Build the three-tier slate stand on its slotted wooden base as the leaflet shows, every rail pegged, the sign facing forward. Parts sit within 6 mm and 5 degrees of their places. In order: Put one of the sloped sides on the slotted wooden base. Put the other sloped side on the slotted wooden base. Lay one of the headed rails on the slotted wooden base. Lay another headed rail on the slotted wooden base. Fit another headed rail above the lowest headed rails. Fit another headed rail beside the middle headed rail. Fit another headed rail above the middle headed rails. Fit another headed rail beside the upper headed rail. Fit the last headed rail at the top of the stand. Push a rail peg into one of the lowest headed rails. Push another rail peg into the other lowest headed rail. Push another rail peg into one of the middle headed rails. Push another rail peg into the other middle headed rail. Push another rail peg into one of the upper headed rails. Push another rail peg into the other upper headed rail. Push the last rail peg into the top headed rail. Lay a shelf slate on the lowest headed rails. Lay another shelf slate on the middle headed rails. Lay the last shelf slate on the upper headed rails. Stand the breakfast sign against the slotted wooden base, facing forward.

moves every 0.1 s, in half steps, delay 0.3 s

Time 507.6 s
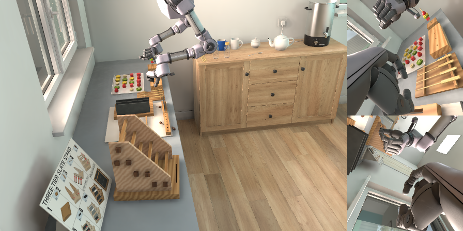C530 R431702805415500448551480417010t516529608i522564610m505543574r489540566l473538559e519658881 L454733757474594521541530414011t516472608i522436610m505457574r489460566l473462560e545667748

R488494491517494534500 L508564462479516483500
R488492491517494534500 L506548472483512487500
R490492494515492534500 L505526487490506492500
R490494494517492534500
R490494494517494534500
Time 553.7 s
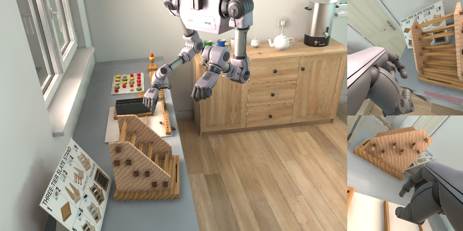C530 R455739678483593467474463411010t515528625i522564626m505544575r489540566l473538560e525669762 L523678585496600493570508571011t515472608i522435609m505456574r489460566l473462559e579678659

R502522533505520470500
R504522536506520468500
R504524534506520468500
R502522533504520467500
R502522533503518469500
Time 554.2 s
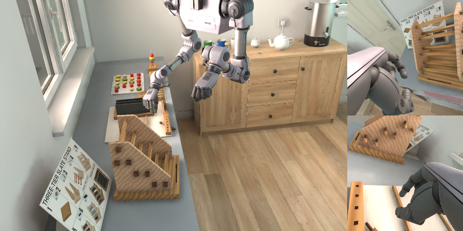C530 R457745687505596472450478417010t515528625i522564626m505544575r489540566l473538560e522669766 L523678585496600493570508571011t515472608i522435609m505456574r489460566l473462559e579678659

R501520530504516474500
R501518524505514476500
R501510513503508486500
hold
hold
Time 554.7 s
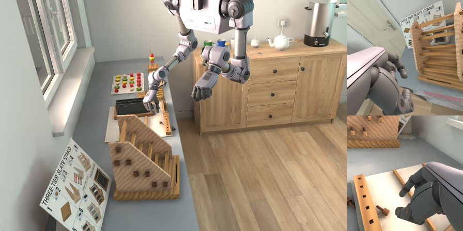C530 R458751697529592473431500427010t515528625i522564626m505544575r489540566l473538560e516668772 L523678585496600493570508571011t515472608i522435609m505456574r489460566l473462559e579678659

hold
R511518487
R523536474500498500500
R527552470500496500500
R520556476
